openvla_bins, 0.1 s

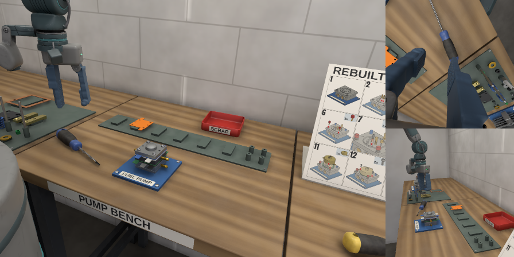R -342 -70 670, -7 90 43, -98 1 -18, 47. Base. Camera 372, 7 -90 -43

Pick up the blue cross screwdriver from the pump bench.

127 135 128 129 104 116 134 128 128 128
